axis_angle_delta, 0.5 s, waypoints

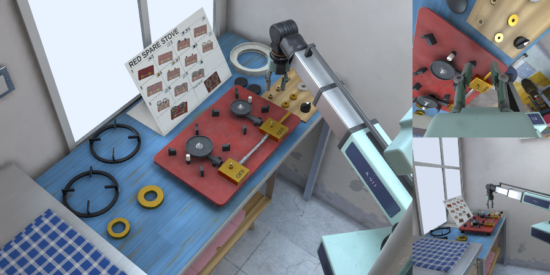R 724 215 142, 0 0 -100, -15 -99 0, 40. Base. Camera -433 630 1241, 65 -9 -75, -14 -99 0

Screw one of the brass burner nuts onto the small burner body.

position: 5.7 -9.4 -4.5; rotation: -0.02 -0.02 -1.00 14.5
base: 0.0 0.0 0.0
